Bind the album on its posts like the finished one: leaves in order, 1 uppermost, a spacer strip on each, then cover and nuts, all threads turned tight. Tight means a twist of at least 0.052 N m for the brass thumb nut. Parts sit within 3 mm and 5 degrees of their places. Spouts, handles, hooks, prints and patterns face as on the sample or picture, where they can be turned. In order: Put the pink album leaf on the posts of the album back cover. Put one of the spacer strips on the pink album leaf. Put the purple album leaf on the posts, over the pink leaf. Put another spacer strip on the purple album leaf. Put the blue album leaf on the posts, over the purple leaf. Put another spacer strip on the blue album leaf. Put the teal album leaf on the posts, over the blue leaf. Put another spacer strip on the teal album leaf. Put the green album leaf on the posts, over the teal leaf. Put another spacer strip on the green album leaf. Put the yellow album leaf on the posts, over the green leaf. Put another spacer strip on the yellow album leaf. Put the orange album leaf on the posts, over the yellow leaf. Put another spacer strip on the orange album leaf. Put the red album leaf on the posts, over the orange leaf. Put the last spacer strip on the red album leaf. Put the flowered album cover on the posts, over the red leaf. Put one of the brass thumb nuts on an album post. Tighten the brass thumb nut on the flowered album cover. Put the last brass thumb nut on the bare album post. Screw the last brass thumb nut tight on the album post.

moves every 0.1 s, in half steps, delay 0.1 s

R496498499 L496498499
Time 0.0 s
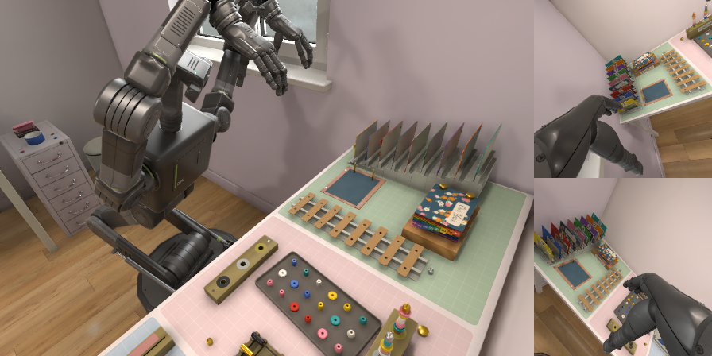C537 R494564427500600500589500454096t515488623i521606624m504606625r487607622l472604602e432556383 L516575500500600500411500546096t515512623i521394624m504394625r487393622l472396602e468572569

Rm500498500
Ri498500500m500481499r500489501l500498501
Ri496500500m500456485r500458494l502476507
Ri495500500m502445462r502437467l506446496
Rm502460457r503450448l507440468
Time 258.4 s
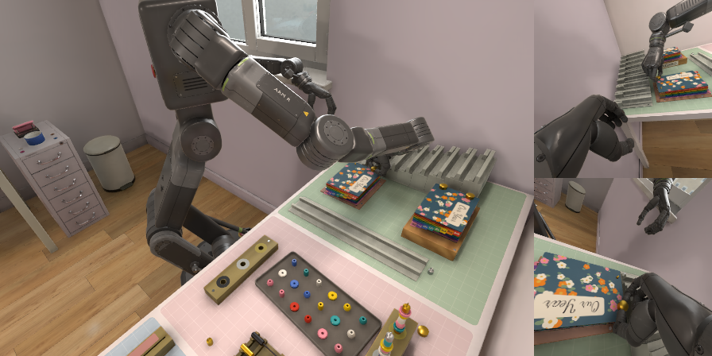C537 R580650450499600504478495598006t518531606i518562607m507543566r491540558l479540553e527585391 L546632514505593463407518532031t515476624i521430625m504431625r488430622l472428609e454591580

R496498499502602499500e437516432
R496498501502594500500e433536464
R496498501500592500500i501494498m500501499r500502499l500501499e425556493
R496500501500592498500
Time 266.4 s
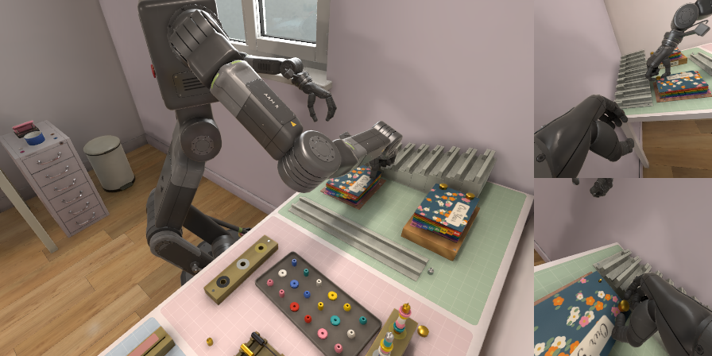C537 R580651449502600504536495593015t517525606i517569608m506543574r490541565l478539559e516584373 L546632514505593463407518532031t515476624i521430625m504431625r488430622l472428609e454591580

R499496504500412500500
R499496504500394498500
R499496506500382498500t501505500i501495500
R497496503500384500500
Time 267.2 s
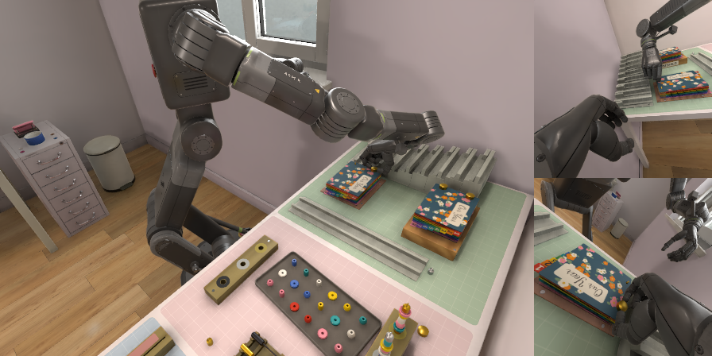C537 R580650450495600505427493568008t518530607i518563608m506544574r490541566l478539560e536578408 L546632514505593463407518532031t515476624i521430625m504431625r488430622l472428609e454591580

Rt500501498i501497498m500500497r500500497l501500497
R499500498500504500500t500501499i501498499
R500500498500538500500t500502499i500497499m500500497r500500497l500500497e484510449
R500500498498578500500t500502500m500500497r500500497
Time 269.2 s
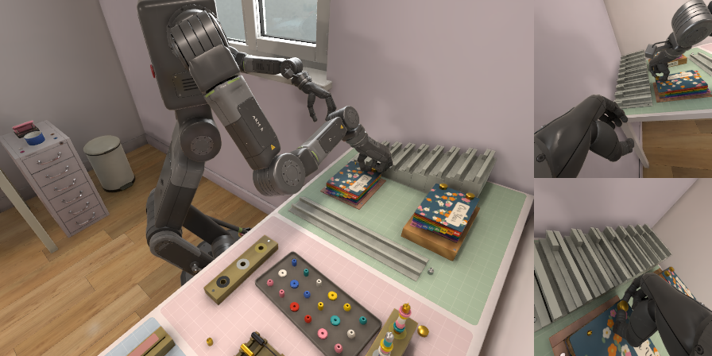C537 R579651449505600499595495469006t518531606i518561608m507545563r490542556l478542551e502606393 L545632514505593463407518532031t515476624i521430625m504431625r488430622l472428609e454591580

R497498503496564501500
R498498501498542501500e514498549
R498498500498536501500
R498498500500536500500
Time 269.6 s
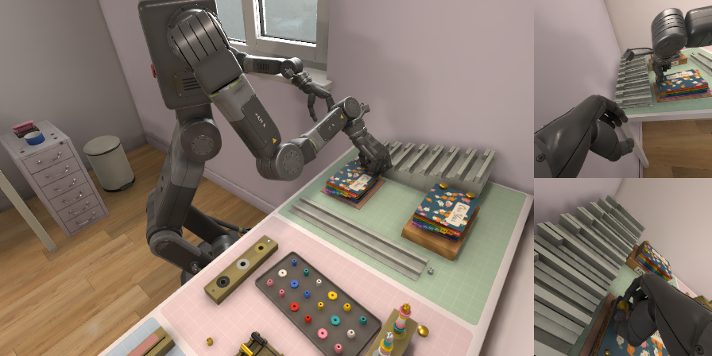C537 R579650449504600496572495431006t518531606i518561608m507545563r490542556l478542551e503609411 L546632514505593463407518532031t515476624i521430625m504431625r488430622l472428609e454591580

R498498501500534500500t500503499i501494497m500500499
R498498501500528500500t500501499i501498499
Rt500499500i500501500m500500501
R500498500500476502500m500500501
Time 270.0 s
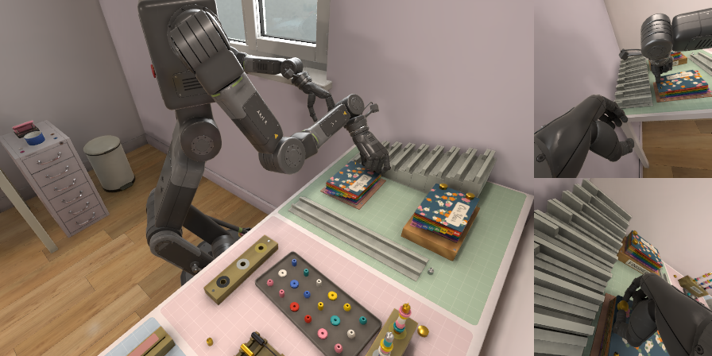C537 R579650449503600496555495417007t518531606i518562608m507545563r490542556l478542551e504609418 L546632514505593463407518532031t515476624i521430625m504431625r488430622l472428609e454591580

R500498498500430500500t500498500i499501500
R499498496500394500500t500497500i500501499e480498375
R499498496500378500500t500495501i500504500
R501500496500372500500t500496500i500504500m500499505r500498503l500499501
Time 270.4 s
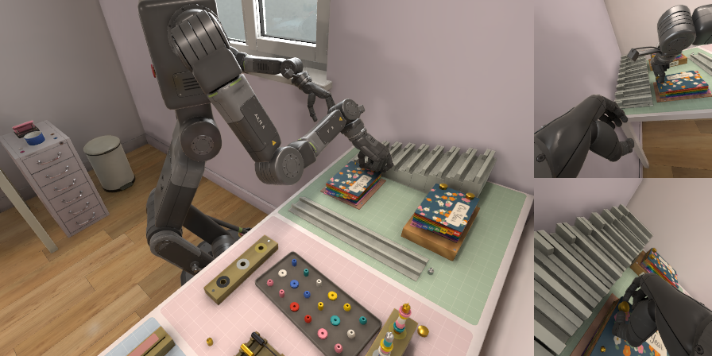C537 R579650449505600497589494454011t518528606i518564608m507545564r490542556l478542551e502609406 L546632514505593463407518532031t515476624i521430625m504431625r488430622l472428609e454591580

R498500500502372500500m500500506r500498506l501498505e514440365
R500498500502380500500t499500500m500500506r500499505l500498504
R500496500502388500500m500500506l501498504
R500496500502398500500r500500502l501498503
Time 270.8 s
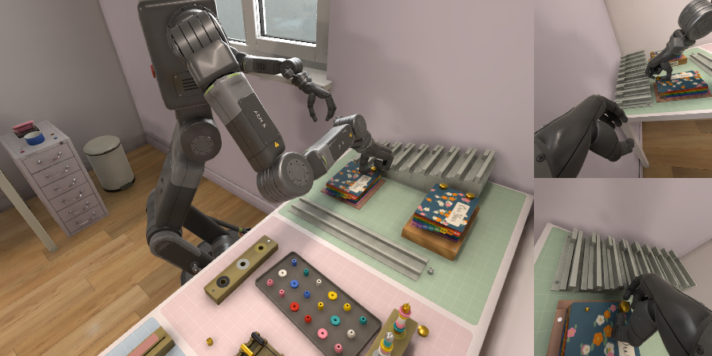C537 R579651449505600501593495537015t517526606i518568608m507544570r490540561l478540555e505599380 L546632514505593463407518532031t515476624i521430625m504431625r488430622l472428609e454591580

R500496498502412500500
R502496499502424500500r500500502l500500502
R502498499502428500500r500500502
R502498500502426500500r500500502e540468514
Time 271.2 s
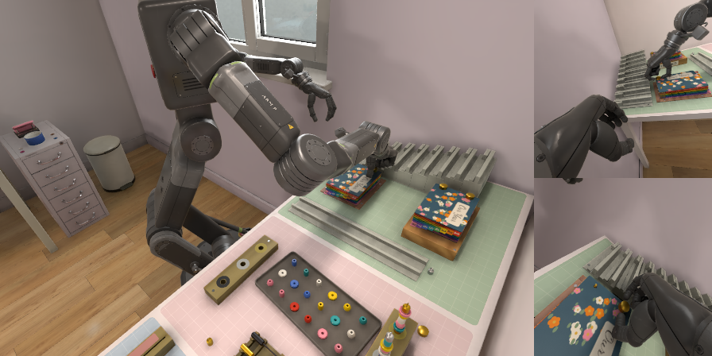C537 R579651449503600503556496583015t517526607i518568608m507544574r490540564l479538558e514585371 L546632514505593463407518532031t515476624i521430625m504431625r488430622l472428609e454591580

R502496500502426500500r500500502l500501501
R500494502502424500500m500500501
R497496503502416500500
R497498503500398500500
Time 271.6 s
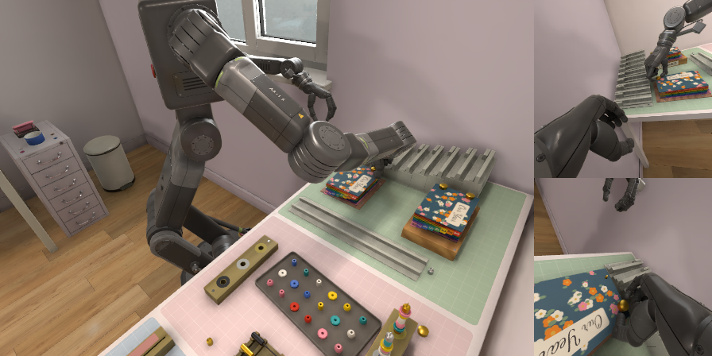C537 R580651449500600505508495600015t517526607i518568608m507544574r490540566l478539559e521581377 L546632514505593463407518532031t515476624i521430625m504431625r488430622l472428609e454591580

R499496506500388498500t501505500i500495500
R497496505500386500500
R495496503500404500500i500495500
R496496501500444500500i500496500
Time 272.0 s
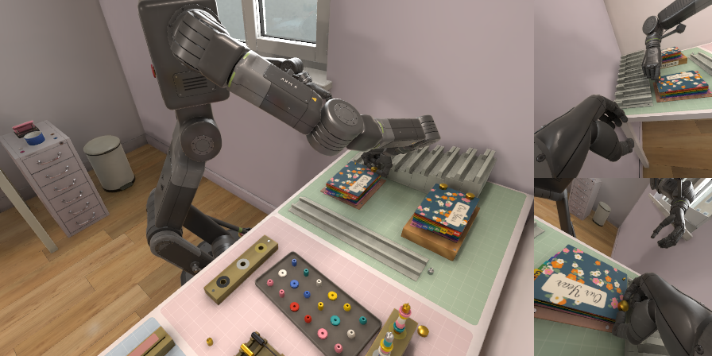C537 R580651450497600505438494578009t518530607i518564608m507544575r490540566l478539559e533580398 L546632514505593463407517532031t515476624i521430625m504431625r488430622l472428609e454591580

Rt499498499i500499499
Rt500501498i501497498m500500498r500500498l501500499
R499498498t500504497i501495497m500500497r500500497l501500497
Rt500505498m500500497
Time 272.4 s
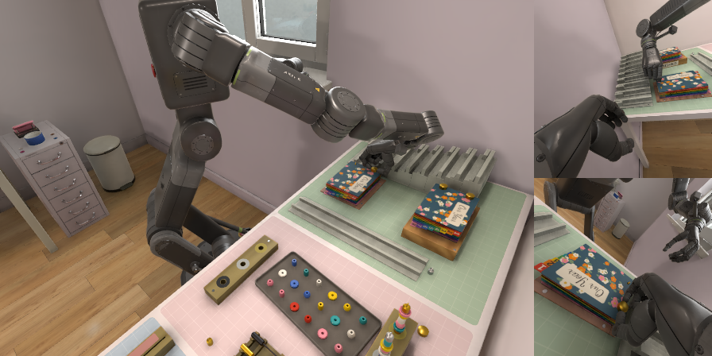C537 R579650450496600505426494567008t518529606i518562607m507544573r490540565l479539559e536577407 L545632514505593463407518532031t515476624i521430625m504431625r488430622l472428609e454591580

Rt500506498i501494498m500500497r500500497l501500497
R498498500498526500500m500500497r500500497
R499498498498566500500i501493498m500500497l501501498e468520407
R499500496500602500500m500500497r500500497l500500498
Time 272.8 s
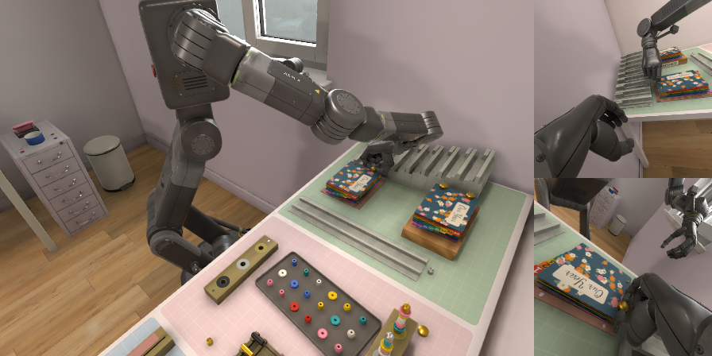C537 R580651450497600504435495576006t518531606i518561608m507544569r490540561l479539555e535578406 L546632514505593463407518532031t515476624i521430625m504431625r488430622l472428609e454591580

R499498496502616499500m500500497l500500498
R499498496502614499500e436508385
R499498498500596498500m500500497r500501498l500501498
R496500499500584500500
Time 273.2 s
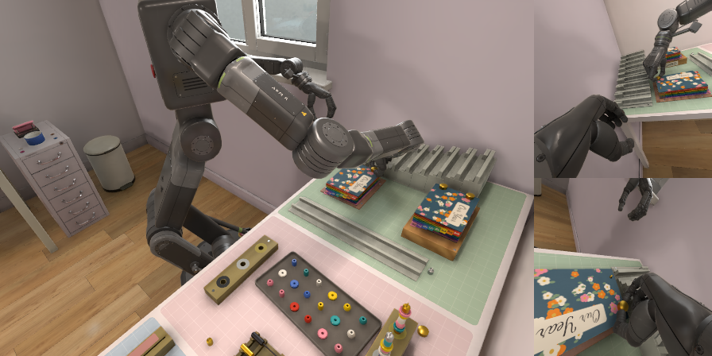C537 R580651449500600505504495600006t518532606i518561608m507544566r490540559l479540553e524582381 L545632514505593463407518532031t515476624i521430625m504431625r488430622l472428609e454591580

R496500499500578500500e466500456
R496498499502574499500m500501498r500501498l500501499
R496498501502570499500
R496498501500568500500
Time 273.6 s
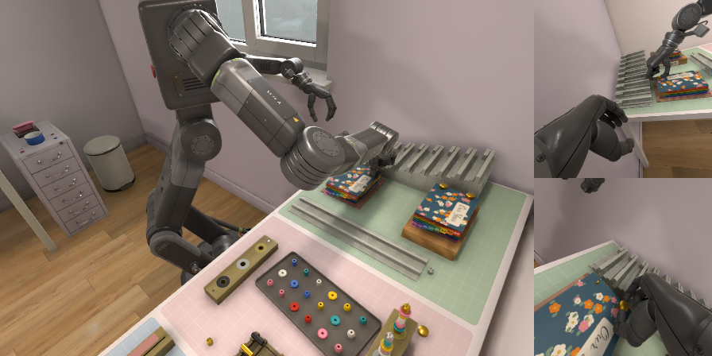C537 R580651449503600504554495584006t518532606i518561608m507545563r490541557l478541551e518581371 L546632514505593463407518532031t515476624i521430625m504431625r488430622l472428609e454591580

R498500501500576500500t501503499i501493497r500502499l500501500
R498500501500588500500
R498498501498600500500i501494497
R498498501498612500500
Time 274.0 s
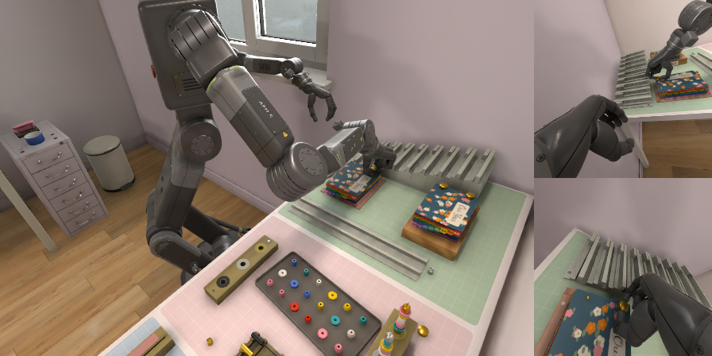C537 R580651449504600503590495543007t518531607i518561608m507545563r490543556l478542551e510590373 L546632514505593463407518532031t515476624i521430625m504431625r488430622l472428609e454591580

R498500501498620500500
R496500501498628500500
R496498501498628500500
R497498503498622501500e515522644
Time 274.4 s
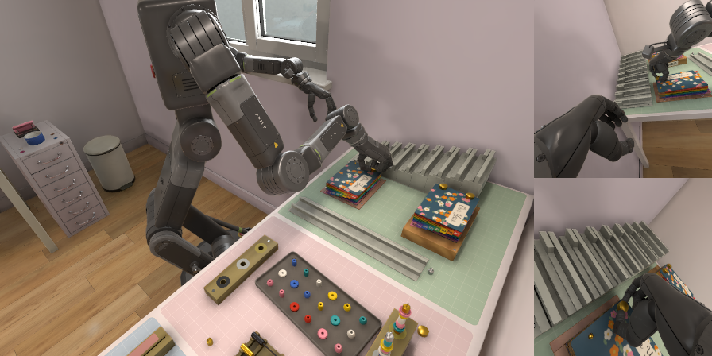C537 R579650449505600499593495464007t518531607i518561608m507545563r490543556l478542551e504605392 L545632514505593463407518532031t515476624i521430625m504431625r488430622l472428609e454591580

R497498503498606501500t501503498i501496498
R497498503498568501500t500501500i500499500
R496500501498524501500t500499500i500501500
R496500499498464501500t500498500i500501500
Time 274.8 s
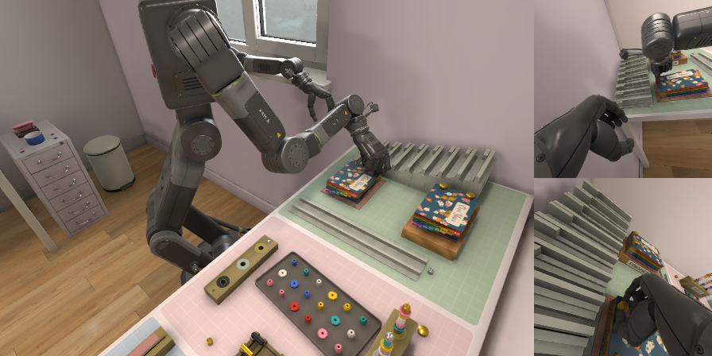C537 R579650449504600496555495417007t518531607i518562609m507545563r490543556l478542551e506608416 L546632514505593463407518532031t515476624i521430625m504431625r488430622l472428609e454591580

R499500498498416501500t500497500i500501499e485500405
R499500496500388502500t500497500i500502499
R499498496500378502500t499496500i499505500m500499502r500499502l500499501
R500498498500372500500t499498500i499504500m500499506r500498504l501498503e502450360
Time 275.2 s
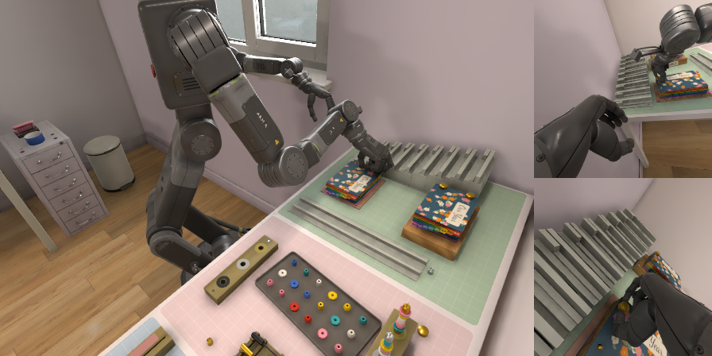C537 R579651449505600497592494461012t518527607i518564608m507545563r490543556l478542551e504607401 L545632514505593463407518532031t515476624i521430625m504431625r488430622l472428609e454591580

R500498500502374500500r500497505l501498506
R500498500502382500500m500500506r500499506l500500504
R500498500502394500500m500500506l500500502
R502498500502406500500r500501503l500500502
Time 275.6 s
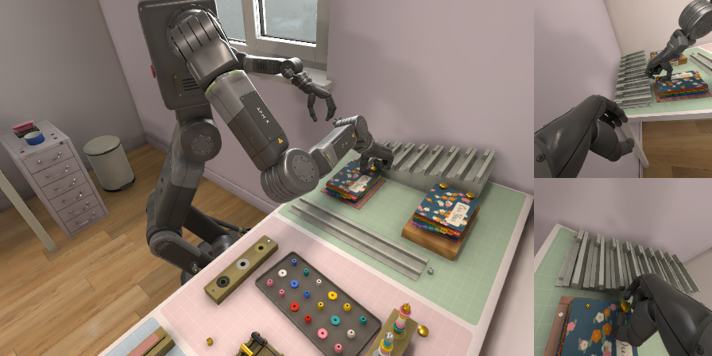C537 R579651449505600501590495543015t517526607i517568608m507544570r490541562l478540556e507595377 L546632514505593463407518532031t515476624i521430625m504431625r488430622l472428609e454591580

R502496499502420500500r500500502
R502496499502428500500
R504496499502432500500m499500501r500499501l500500501
R504496499502432500500r500499501
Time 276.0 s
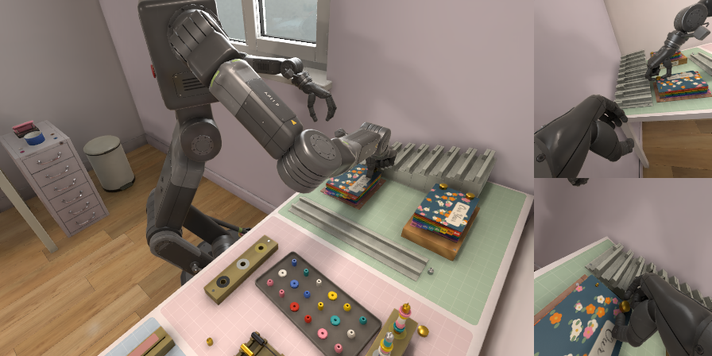C537 R579651449503600504554495584015t517526607i517568608m507544573r490541565l478540558e516582371 L546632514505593463407518532031t515476624i521430625m504431625r488430622l472428609e454591580

R501496502500428500500
R499496504500426500500l501499501
R499496504502418500500
R499496504502402500500
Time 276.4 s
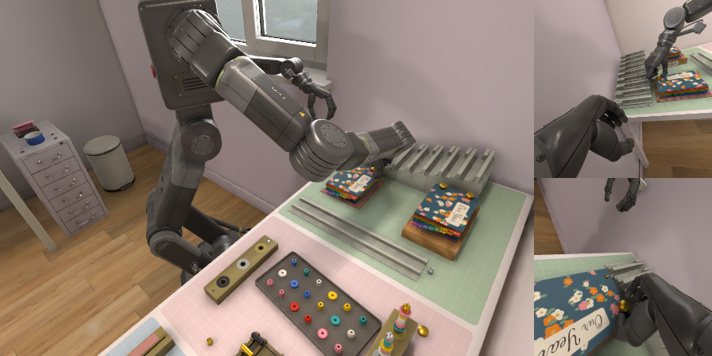C537 R580651449501600505508495600015t517526607i517568608m506544574r490540566l479539559e522580376 L546632514505593463407518532031t515476624i521430625m504431625r488430622l472428609e454591580

R497496503500388500500t501505500i501495500
R497496503500386500500
R497496503500404500500i500495500
R497496503498442500500i500496500
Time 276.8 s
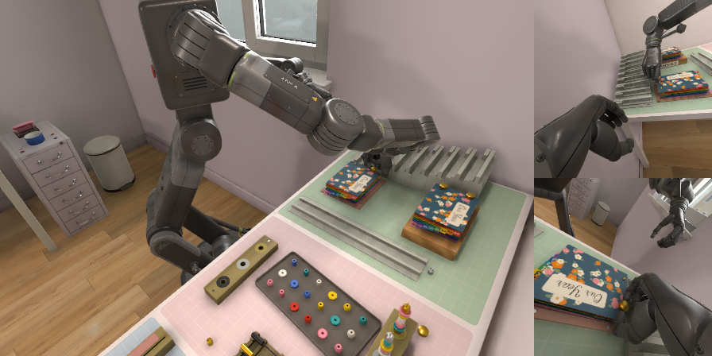C537 R580651450497600505439494579009t518530607i518564608m506544574r491540566l479539559e533579397 L546632514505593463407517532031t515476624i521430625m504431625r488430622l472428609e454591580

Rt499498499i500499499
Rt499501498i500497498m500500499r500500499l500500499
Rt500504497i501496497m501500497r500500497l500500497
R499498498500504500500i501495498
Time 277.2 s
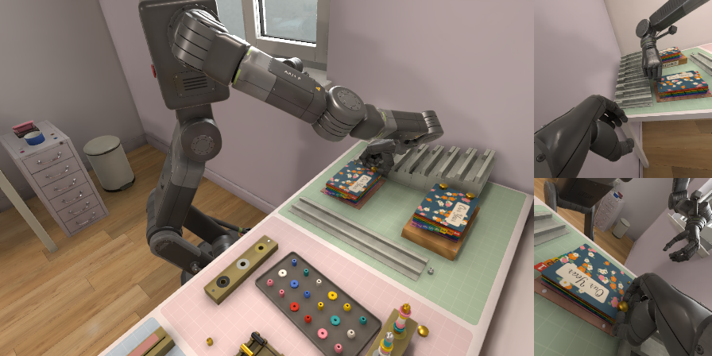C537 R579651450496600504426494568008t517529606i518562607m506544573r491540565l479539559e536577407 L545632514505593463407518532031t515476624i521430625m504431625r488430622l472428609e454591580

R499498498500534500500t500505498i501494498m500500497r500500497l501500497
R499500498500574500500m500500497r500500497e465518396
R499498496500604500500t500505498i501494498m500500497l501501498
R497498495500618500500m500500497r500500497l500500498
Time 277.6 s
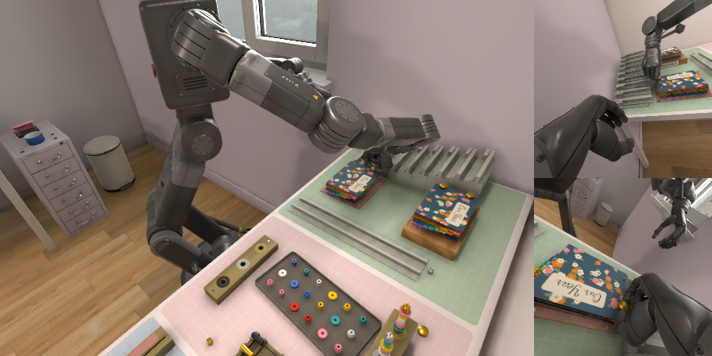C537 R580651450498600504452495587006t518531606i518561607m506544569r491540561l479539555e533579398 L546632514505593463407518532031t515476624i521430625m504431625r488430622l472428609e454591580

R497498495500612500500m500500497l500500498
R497498497502594499500m500500497r499501497l500500498
R496498499500582498500
R496498499500576498500t501504498m500501497l500501499
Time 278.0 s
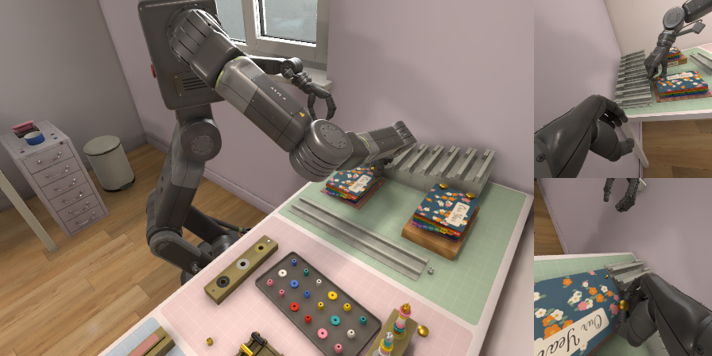C537 R580651449501600505520495598006t518532606i518562608m507544565r490540558l479540553e522581377 L546632514505593463407518532031t515476624i521430625m504431625r488430622l472428609e454591580

R496498501500572498500
R496498501502566499500r500501499l500501499e470520486
R495498503502566500500
R495498503500574500500
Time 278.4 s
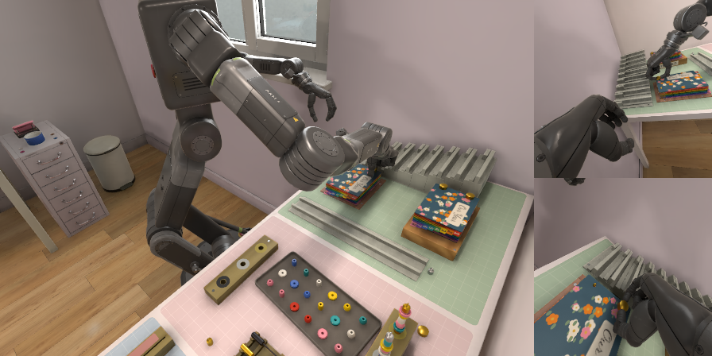C537 R580651449503600504564495577006t518532606i518562608m507545563r490541557l478541552e517581370 L546632514505593463407518532031t515476624i521430625m504431625r488430622l472428609e454591580

R495498503498586500500i501493497r500502499l500501499
R495498503499598498500
R497498503499610498500
R498498501499620498500
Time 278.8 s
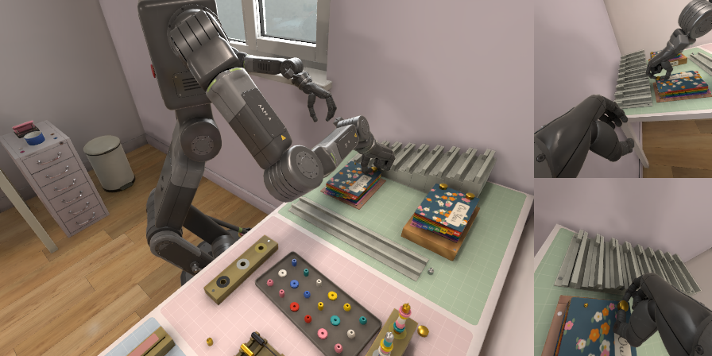C537 R579651449505600501596495526006t518532606i518562608m507545563r490543556l478542551e509593376 L546632514505593463407518532031t515476624i521430625m504431625r488430622l472428609e454591580

R497498503499628498500e490564629
R498498501498626500500
R497496503498620500500
R497498503498606501500t500503499i501495498
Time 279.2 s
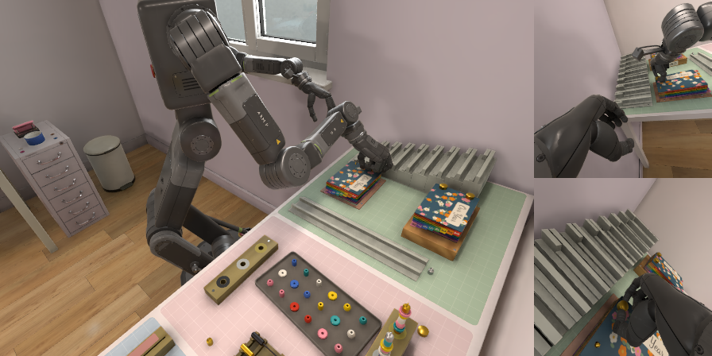C537 R579651449505600498583495445006t518532606i518562608m507545563r490543556l478542551e505606398 L545632514505593463407518532031t515476624i521430625m504431625r488430622l472428609e454591580

R497498503498568501500t500501500i500498500
R498498501498524501500t500499500i500501500
R499498498498464500500t500498500i500501500e496500458
R499498498500418500500t500498500i500502499
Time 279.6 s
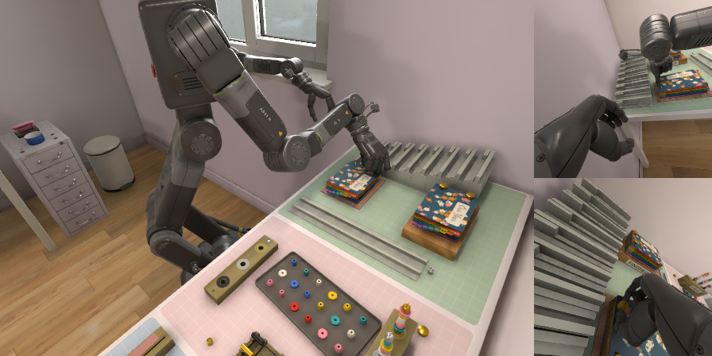C537 R579651449503600495558495419008t518531607i518563608m507545563r490543556l478542551e507607416 L546632514505593463407518532031t515476624i521430625m504431625r488430622l472428609e454591580

R499500496500388500500t500497500i500502499
R499500498500378500500t500496500i500504500m500499502r500499502l500499501e492468362
R500498498500372500500m500499506r500498504l500499503
R500498500501374502500m500498507r500499503l501498506
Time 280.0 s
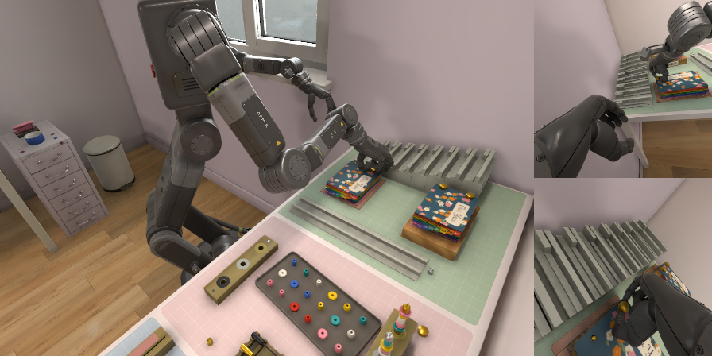C537 R579651449506600498598494481013t518527606i518566608m507544564r490542557l478541551e505604394 L545632514505593463407518532031t515476624i521430625m504431625r488430622l472428609e454591580

R500498500502382500500t499500500m500499507r500499506l500499504
R500498500502392500500m500500505
R502496499502404500500r500499504l500500502
R502494499502422500500m500501502
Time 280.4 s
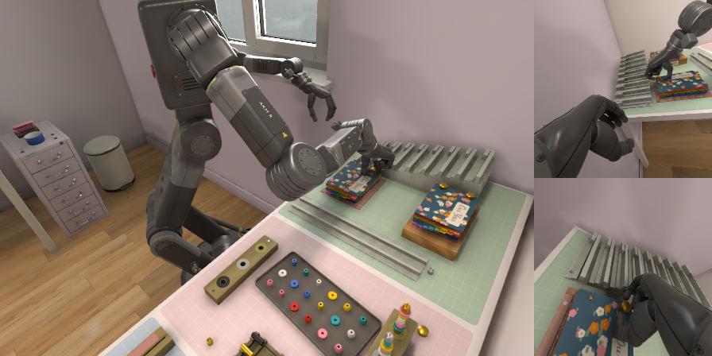C537 R579651449504600501582496558014t517526606i518567608m507543573r490541563l478540556e510591374 L546632514505593463407518532031t515476624i521430625m504431625r488430622l472428609e454591580

R504496501504432501500i499501500r500500502
R502496500502434500500l501500502
R504496499502434500500
R502496500500432500500
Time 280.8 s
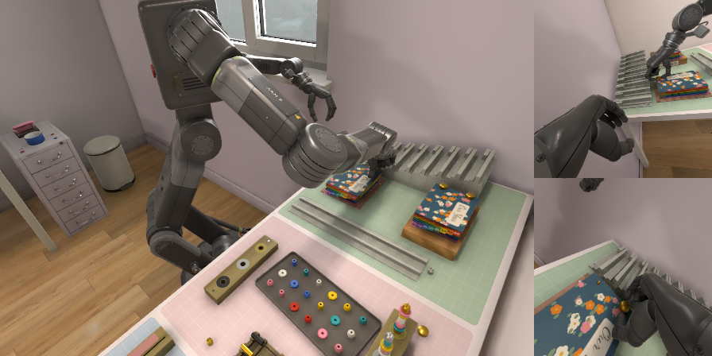C537 R579651449502600504546495589014t517526606i517568608m507544574r490540565l479540558e519579371 L546632514505593463407518532031t515476624i521430625m504431625r488430622l472428609e454591580

R499496504502430500500l500499501
R499496504502424499500
R497498503502408500500
R497498503500392500500t500503500i500497500
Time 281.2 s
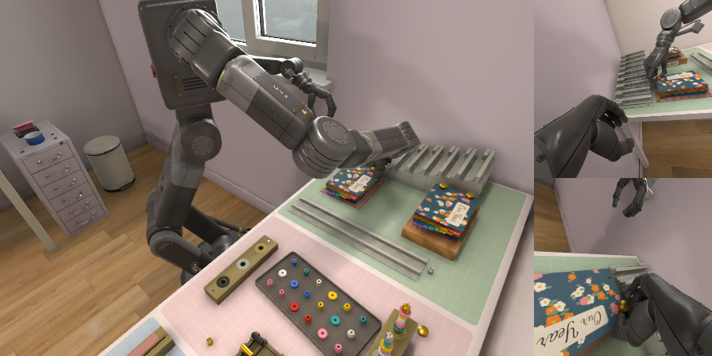C537 R580651449500600505497495600015t517526606i517568608m507544574r490540566l479539560e524580378 L546632514505593463407518532031t515476624i521430625m504431625r488430622l472428609e454591580

R499496506500384500500t501505500i501495500
R497496503500394500500i501495500
R495494503498432500500i500495500
Rt500498499i500499499
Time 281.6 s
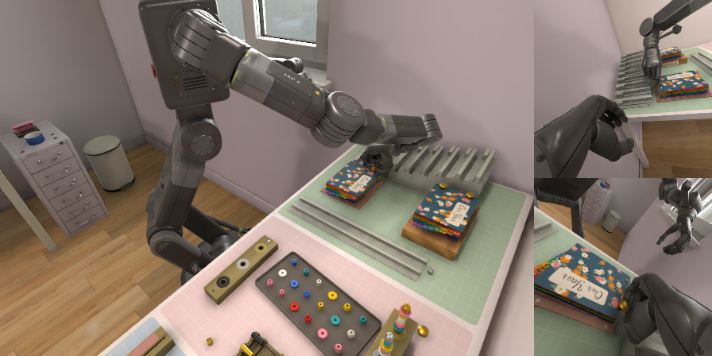C537 R579651450496600505431493572008t518530607i518563608m507544574r490540566l478539560e535578403 L546632514505593463407518532031t515476624i521430625m504431625r488430622l472428609e454591580

R497498497498494500500t499500498i500498498m500500499r500500499l500500499
Rt500503498i501496498m500500497r500500497l501500497
Rt500505498i501496498
Rt501506498i501495498m500500497r500500497l501501497
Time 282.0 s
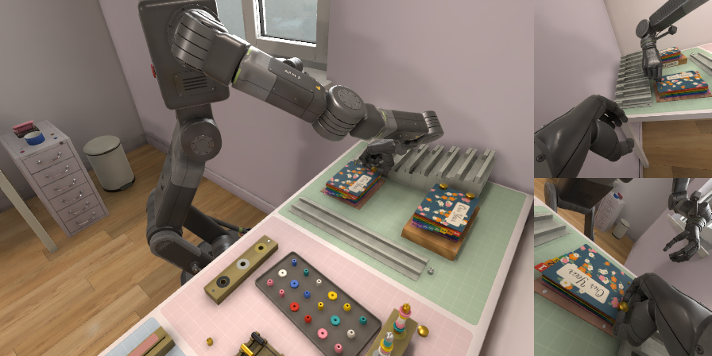C537 R579651450496600504426494567007t518530606i518561607m507544572r490540564l479539558e536577408 L545632514505593463407518532031t515476624i521430625m504431625r488430622l472428609e454591580

R500498500498522500500i501494498m500500497r500500497l501501497
R500498498498562500500t500505499m500500497e472514408
R499500496500596498500m500500497r500500497l500500498
R498500493500616498500m500500497l500500498
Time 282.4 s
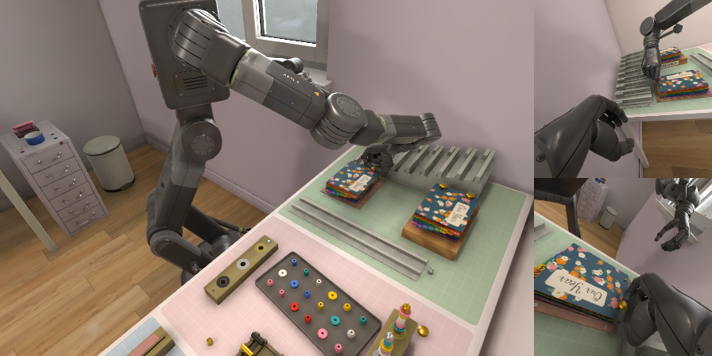C537 R580651450497600504447495585006t518531606i518561607m507544568r491540560l479540554e534578400 L546632514505593462407518532031t515476624i521430625m504431625r488430622l472428609e454591580

R497498495502612499500m500500497r500501497l500500498e438506385
R497498497502594500500
R498500500502580500500m500500497r499501498l500501499
R498500500500574498500
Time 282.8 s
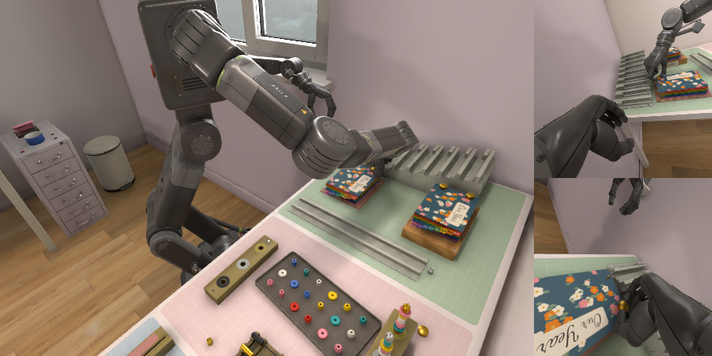C537 R580651449500600505515495599006t517532606i518562608m507544565r491541557l479540552e524579377 L546632514505593463407518532031t515476624i521430625m504431625r488430622l472428609e454591580

R496500501500572498500e469506467
R494498500500570500500m500501499r500501499l500501499e457534483
R496498501502566500500
R498498500500544500500
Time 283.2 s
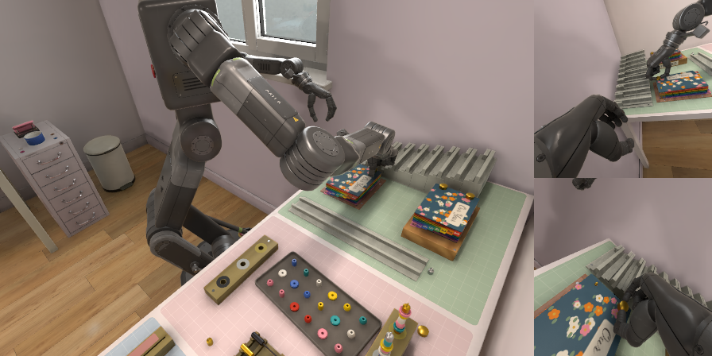C537 R580651449503600504560495580006t517532606i518562608m507544563r490542556l478541551e517581371 L546632514505593463407518532031t515476624i521430625m504431625r488430622l472428609e454591580

R500498502500520498500
hold
hold
hold
